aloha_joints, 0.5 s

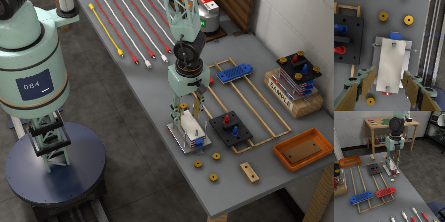R joints -44 48 121 1 12 44, 501 450 97, 0 0 -100, -1 -100 0, 66. Torso joints 233. Base. Camera 1487 -120 1428, -59 29 -75, 45 89 -1
[-0.761, 0.829, 2.104, 0.009, 0.208, 0.764, 0.38, 0.233, 0.000, 0.000, 0.000]

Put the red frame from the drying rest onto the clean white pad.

[-0.795, 0.713, 2.113, 0.000, 0.315, 0.548, 0.38, 0.233, 0.000, 0.000, 0.000]
